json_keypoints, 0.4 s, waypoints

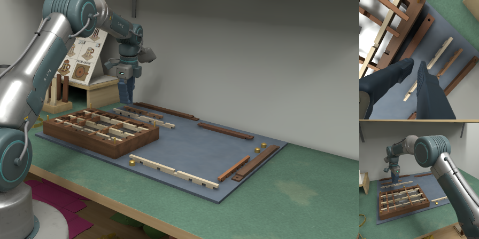R 712 219 96, 10 9 -99, 95 30 12, 14. Base. Camera -371 -695 506, 80 51 -32, 55 -83 6
{"arm": {"points": [700.5, 208.4, 215.0, 696.1, 213.9, 94.1, 728.2, 224.0, 98.1]}, "base": [0.0, 0.0, 0.000]}

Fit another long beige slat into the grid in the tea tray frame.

{"arm": {"points": [753.5, 175.0, 181.8, 753.9, 175.8, 60.7, 787.3, 176.0, 65.5]}}
